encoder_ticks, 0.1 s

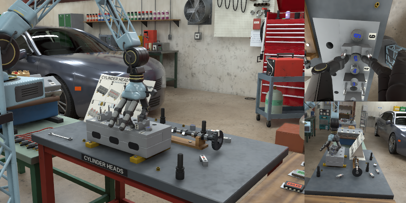R joints 19 42 -39 124 53 32 98, 394 -410 143, 0 0 -100, -96 27 0, 36, tips 0 -31 175, 30 120 161, 0 29 177, -30 121 159. Torso joints 610. Camera -808 -1011 524, 89 39 -21, 40 -92 0
2261,2529,1607,3456,2646,2414,3164,36,0,-31,175,30,120,161,0,29,177,-30,121,159,610

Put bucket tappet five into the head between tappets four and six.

2243,2519,1586,3450,2625,2433,3187,52,0,-37,177,30,125,157,0,37,179,-30,124,156,610
